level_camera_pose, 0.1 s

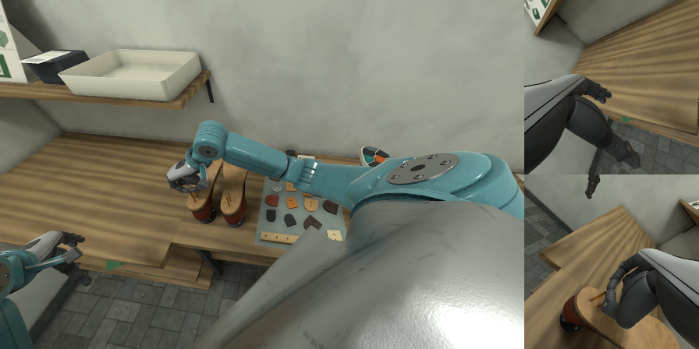R -220 441 311, 0 100 0, -99 0 14, 0, tips 17 39 105, 20 52 107, 7 45 63. L -426 441 117, 0 100 0, 67 0 -74, 96, tips 15 12 123, 21 -106 124, 4 -106 125. Base. Head -42 49. Camera 628, 0 76 65, 100 0 0
R445610328500600500401500514000t500500500i500500500m500500500 L394610279500600500567500426096t500500500i500500500m500500500 B500500500 E500500

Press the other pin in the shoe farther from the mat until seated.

R445612328t502508496i501493495m500499505 E501500
